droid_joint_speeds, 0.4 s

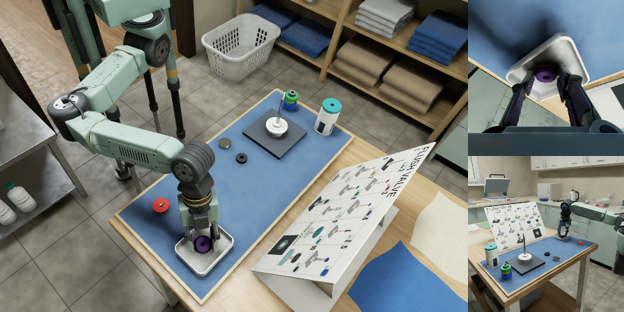R joints 64 94 -79 90 -100 90 -128, 810 -219 40, 26 -13 -96, 46 89 0, 42. Torso joints 618. Base. Camera 1074 -384 804, -44 41 -80, 64 77 5

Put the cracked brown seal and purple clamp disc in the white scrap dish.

[0.00, 0.00, 0.00, 0.00, 0.00, 0.00, 0.00, 0.52, 0.000, 0.000, 0.000, 0.000]
